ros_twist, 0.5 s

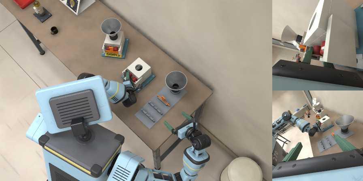R 423 -332 1144, 37 85 -37, 84 -47 -25, 110. L 631 99 919, 83 51 -24, -8 -31 -95, 31. Base. Camera -93 -522 2701, 33 27 -91, 48 -87 -8

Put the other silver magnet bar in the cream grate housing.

right_twist: {linear: {x: 0.000, y: 0.000, z: 0.000}, angular: {x: 0.00, y: 0.00, z: 0.00}}
right_gripper: {position: 0.110}
left_twist: {linear: {x: 0.000, y: 0.001, z: 0.000}, angular: {x: 0.00, y: 0.02, z: 0.00}}
left_gripper: {position: 0.045}
cmd_vel: {linear: {x: 0.000, y: 0.000}, angular: {z: 0.000}}
